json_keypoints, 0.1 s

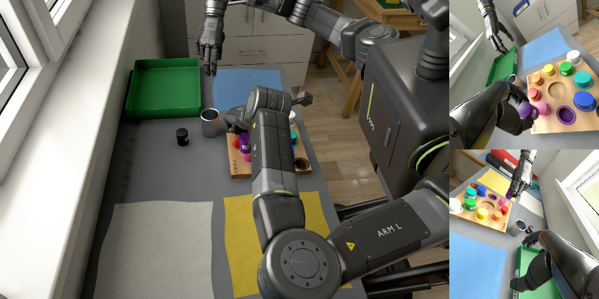R 490 -360 142, 0 0 -100, 26 97 0, 78, tips 15 0 124, 24 93 126, 6 94 126, -10 40 66, -21 39 59. L 411 -58 110, 0 0 -100, -38 93 0, 27, tips 15 -24 124, 23 -67 126, 6 -65 125, -11 -43 56, -22 -42 51. Base. Camera 476 502 687, -1 -67 -74, -100 1 0
{"right": {"points": [490.9, -359.7, 262.4, 477.8, -407.1, 142.5, 503.0, -312.5, 142.3], "thumb": [14.9, 0.3, 124.3], "index": [23.5, 92.7, 125.7], "middle": [6.2, 93.7, 125.5], "ring": [-9.6, 40.1, 66.0], "little": [-21.0, 38.9, 59.4]}, "left": {"points": [410.7, -58.6, 229.8, 401.8, -36.5, 109.8, 419.5, -79.9, 109.7], "thumb": [15.5, -24.2, 124.5], "index": [23.5, -67.0, 125.6], "middle": [5.8, -65.0, 125.3], "ring": [-10.5, -42.6, 55.8], "little": [-22.1, -41.9, 50.9]}, "base": [0.0, 0.0, 0.000]}

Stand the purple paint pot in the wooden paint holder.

{"right": {"points": [490.6, -359.6, 262.5, 477.6, -406.9, 142.6, 502.7, -312.5, 142.4], "thumb": [15.0, 0.3, 124.3], "index": [23.8, 92.0, 125.6], "middle": [6.2, 93.9, 125.5], "ring": [-9.7, 40.3, 66.1], "little": [-20.9, 39.5, 58.6]}, "left": {"points": [379.5, -58.1, 228.8, 375.3, -42.1, 108.9, 383.4, -73.0, 108.7], "thumb": [15.4, -39.0, 121.2], "index": [22.6, -61.1, 123.6], "middle": [5.6, -56.7, 122.0], "ring": [-10.8, -42.9, 55.4], "little": [-21.6, -41.7, 51.4]}}
